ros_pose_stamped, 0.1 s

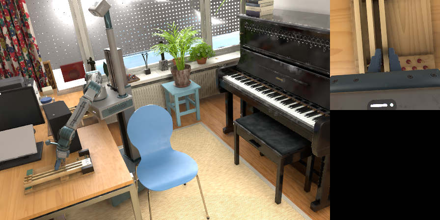R 611 474 67, 47 -16 -87, -31 -95 0, 15. Base. Camera 894 2022 1039, -53 -73 -44, -77 63 -12
pose: {position: {x: 0.6108, y: 0.4736, z: 0.0668}, orientation: {x: 0.954, y: -0.153, z: 0.255, w: 0.043}}
gripper: {position: 0.0155}
base: {forward: 0.0000, left: 0.0000, turn_left: 0.000}

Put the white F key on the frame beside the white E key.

pose: {position: {x: 0.6058, y: 0.4750, z: 0.0973}, orientation: {x: 0.954, y: -0.153, z: 0.255, w: 0.043}}
